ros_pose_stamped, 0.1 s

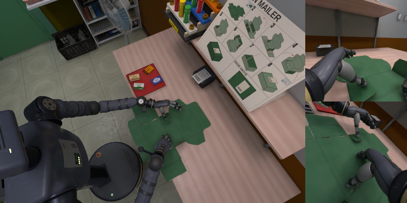R 487 -83 866, -6 16 -99, 83 55 4, 96, tips 16 -11 124, 21 106 124, 5 107 124, -13 107 122, -28 104 102. L 650 47 906, 33 -75 -58, -87 0 -50, 96, tips 18 11 123, 21 -106 124, 4 -106 125, -13 -107 122, -28 -104 102. Base. Camera 444 -242 1926, 11 39 -91, 90 -44 -7
right_pose: {position: {x: 0.4865, y: -0.0829, z: 0.8657}, orientation: {x: -0.471, y: -0.878, z: -0.056, w: 0.063}}
right_gripper: {position: 0.0960}
right_thumb: {thumb_x: 0.0159, thumb_y: -0.0108, thumb_z: 0.1235}
right_index: {index_x: 0.0212, index_y: 0.1061, index_z: 0.1241}
right_middle: {middle_x: 0.0054, middle_y: 0.1073, middle_z: 0.1244}
right_ring: {ring_x: -0.0125, ring_y: 0.1067, ring_z: 0.1216}
right_little: {little_x: -0.0281, little_y: 0.1044, little_z: 0.1022}
left_pose: {position: {x: 0.6499, y: 0.0467, z: 0.9062}, orientation: {x: 0.550, y: -0.698, z: 0.445, w: 0.114}}
left_gripper: {position: 0.0960}
left_thumb: {thumb_x: 0.0179, thumb_y: 0.0111, thumb_z: 0.1233}
left_index: {index_x: 0.0211, index_y: -0.1057, index_z: 0.1242}
left_middle: {middle_x: 0.0042, middle_y: -0.1063, middle_z: 0.1252}
left_ring: {ring_x: -0.0125, ring_y: -0.1069, ring_z: 0.1216}
left_little: {little_x: -0.0281, little_y: -0.1044, little_z: 0.1022}
base: {forward: 0.0000, left: 0.0000, turn_left: 0.000}

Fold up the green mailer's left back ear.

right_pose: {position: {x: 0.4837, y: -0.0844, z: 0.8536}, orientation: {x: -0.472, y: -0.877, z: -0.047, w: 0.074}}
right_gripper: {position: 0.0875}
right_thumb: {thumb_x: 0.0159, thumb_y: -0.0069, thumb_z: 0.1248}
right_index: {index_x: 0.0212, index_y: 0.1062, index_z: 0.1241}
right_middle: {middle_x: 0.0033, middle_y: 0.1004, middle_z: 0.1273}
right_ring: {ring_x: -0.0126, ring_y: 0.1067, ring_z: 0.1216}
right_little: {little_x: -0.0281, little_y: 0.1043, little_z: 0.1022}
left_pose: {position: {x: 0.6515, y: 0.0724, z: 0.9267}, orientation: {x: 0.552, y: -0.696, z: 0.445, w: 0.113}}
left_thumb: {thumb_x: 0.0152, thumb_y: 0.0123, thumb_z: 0.1226}
left_middle: {middle_x: 0.0043, middle_y: -0.1054, middle_z: 0.1254}
